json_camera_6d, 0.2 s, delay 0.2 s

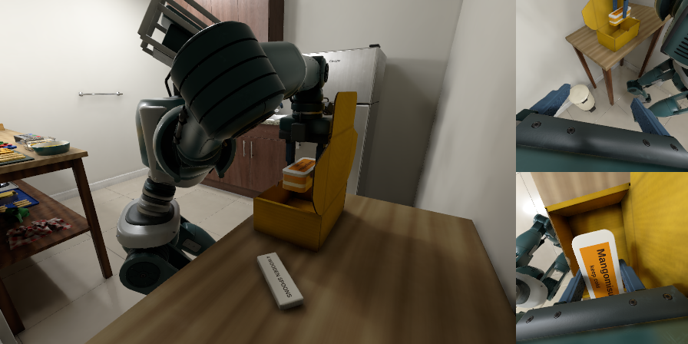R 107 -4 539, 2 93 36, 84 18 -51, 57. L 44 -272 1007, 31 82 -49, -94 35 -1, 110. Base. Camera 313, 0 -94 -33
{"right": {"position": [0.107, -0.004, 0.539], "rotation": [0.540, -0.311, 0.782, 0.842, 0.181, -0.509], "gripper": 0.057}, "left": {"position": [0.044, -0.272, 1.007], "rotation": [-0.165, -0.460, -0.873, -0.938, 0.347, -0.005], "gripper": 0.110}, "base": [0.000, 0.000, 0.000]}

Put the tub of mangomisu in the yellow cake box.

{"right": {"position": [0.110, 0.012, 0.547], "rotation": [0.541, -0.311, 0.782, 0.841, 0.181, -0.510], "gripper": 0.053}, "left": {"position": [0.044, -0.272, 1.007], "rotation": [-0.165, -0.460, -0.872, -0.938, 0.347, -0.005], "gripper": 0.110}, "base": [0.000, 0.000, 0.000]}
